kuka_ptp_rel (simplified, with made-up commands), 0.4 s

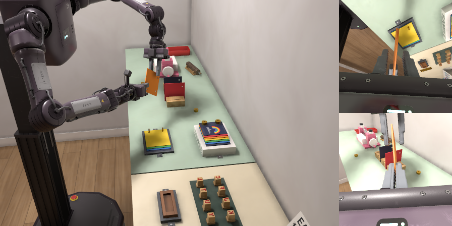R joints 21 38 -68 105 -2 2 24, 424 99 238, 41 89 -18, 91 -39 14, 2. L joints 91 60 -106 103 -58 19 20, 458 188 258, -6 -46 -89, 91 -39 15, 28. Torso joints 945. Base. Camera 620 -1291 913, -5 86 -51, 100 5 -2

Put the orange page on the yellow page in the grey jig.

R: PTP_REL {A1 -2.30, A2 1.99, A3 2.39, A4 -3.50, A5 -2.15, A6 6.20, A7 8.73}
R: GRIP(0.0)
L: PTP_REL {A1 0.86, A2 0.13, A3 0.93, A4 2.34, A5 -0.19, A6 -3.21, A7 1.88}
